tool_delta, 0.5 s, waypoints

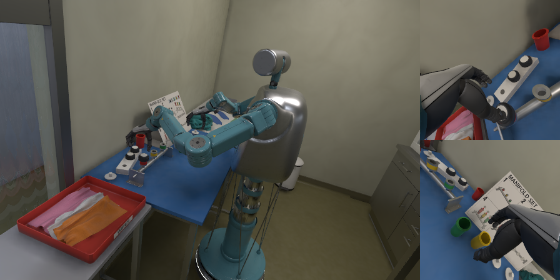R 9 557 1396, -5 100 1, -99 -5 15, 75, tips 15 2 124, 21 92 125, 4 92 125. L -239 567 1044, -2 100 0, 96 2 -26, 75, tips 15 -2 125, 22 -92 125, 4 -92 125. Base. Camera 724, 7 41 91, 98 -17 0

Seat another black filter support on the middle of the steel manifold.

R500500500t500500500i500500500m500500500 L556420516500500501501t500500500i500500500m500500500 B500500500
